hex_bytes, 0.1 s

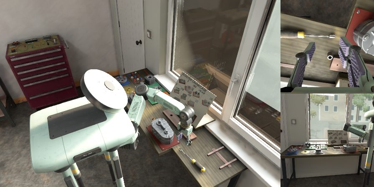R 246 1065 873, 0 100 1, -63 -1 78, 55. Base. Camera 1209, -3 60 80, 100 4 0

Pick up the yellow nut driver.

8277248077FC7FA5BF8B6800800800
